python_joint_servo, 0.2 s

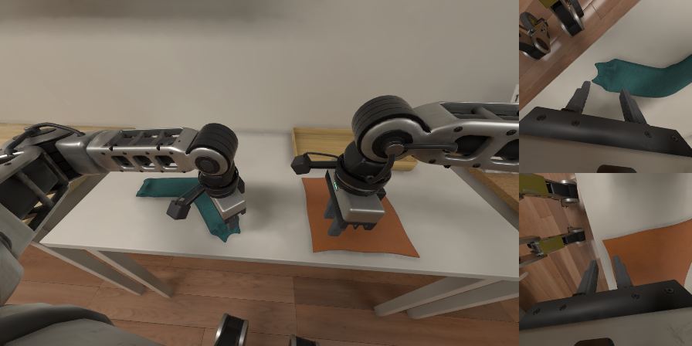R joints 98 33 -94 123 -84 87 -10, 332 -81 137, 0 0 -100, 99 16 0, 28. L joints 73 45 -79 132 75 -102 43, 328 153 88, 8 9 -99, 66 74 12, 54. Torso joints 371. Base. Camera 120 19 448, 70 17 -69, 23 -97 0
right.servo_j([1.714, 0.576, -1.643, 2.142, -1.470, 1.512, -0.175])
right.gripper.move(0.028)
left.servo_j([1.277, 0.780, -1.381, 2.297, 1.309, -1.778, 0.743])
left.gripper.move(0.054)
torso.move(0.371)
base.move(0.000, 0.000, 0.000)

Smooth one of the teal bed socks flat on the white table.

left.servo_j([1.203, 0.799, -1.438, 2.275, 1.196, -1.715, 0.712])
